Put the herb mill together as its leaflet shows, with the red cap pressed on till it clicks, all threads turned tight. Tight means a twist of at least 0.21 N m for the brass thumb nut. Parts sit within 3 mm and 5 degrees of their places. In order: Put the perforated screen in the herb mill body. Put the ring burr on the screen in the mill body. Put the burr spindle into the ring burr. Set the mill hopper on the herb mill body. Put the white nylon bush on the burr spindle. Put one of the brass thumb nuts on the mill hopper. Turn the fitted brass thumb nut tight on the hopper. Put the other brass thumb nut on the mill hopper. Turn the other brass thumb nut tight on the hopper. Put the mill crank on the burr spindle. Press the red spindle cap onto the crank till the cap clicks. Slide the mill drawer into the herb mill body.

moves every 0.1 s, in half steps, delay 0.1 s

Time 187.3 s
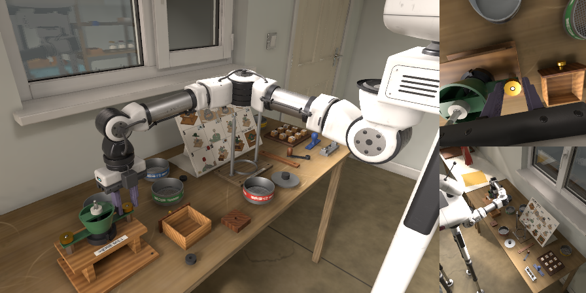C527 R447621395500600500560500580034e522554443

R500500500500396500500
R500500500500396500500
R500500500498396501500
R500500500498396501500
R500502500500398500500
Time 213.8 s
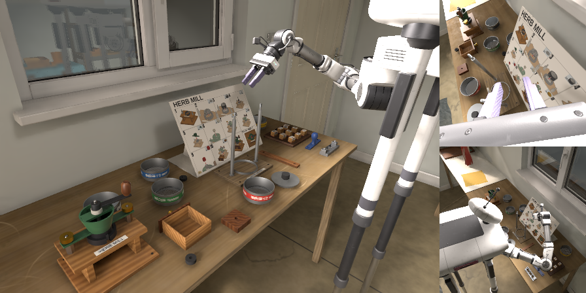C527 R534571525439571465450500587038e647572560

B516461490
B515463490
B514466491
B513469492
B512471493
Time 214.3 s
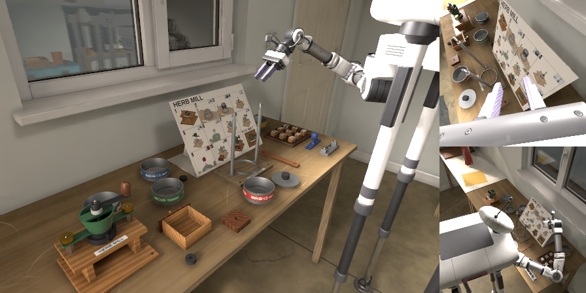C527 R549571548437571467453500588038e663572580

B511474493
B510477494
B508481495
B507484496
B505487497
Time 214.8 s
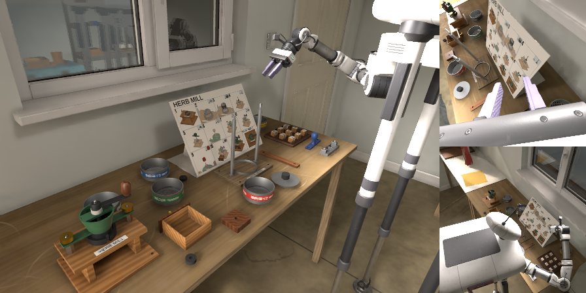C527 R559571563437571468455500589038e674572593

B504491498
B502495498
hold
hold
R499506502
